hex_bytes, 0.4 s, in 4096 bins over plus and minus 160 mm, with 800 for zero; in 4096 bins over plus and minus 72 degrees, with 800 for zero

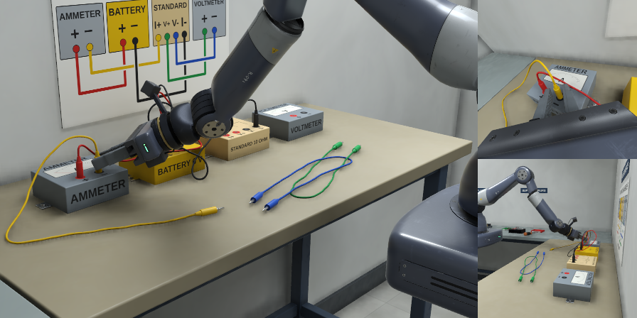R -248 398 1130, -90 42 8, 9 0 100, 22. Camera 472, 0 33 94, 100 -1 0

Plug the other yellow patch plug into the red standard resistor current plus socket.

80280C71E80E7EA7FBCC7
